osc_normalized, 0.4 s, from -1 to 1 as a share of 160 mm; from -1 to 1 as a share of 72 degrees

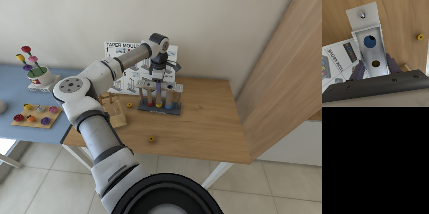R 809 70 946, -1 -1 -100, -100 6 1, 56. Base. Head 6 50. Camera 247 7 1457, 64 7 -77, 10 -99 0

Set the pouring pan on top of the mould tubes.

[0.034, -0.007, -0.013, 0.000, 0.000, 0.000, 0.13, 0.000, 0.000, 0.000, 0.000, 0.000]
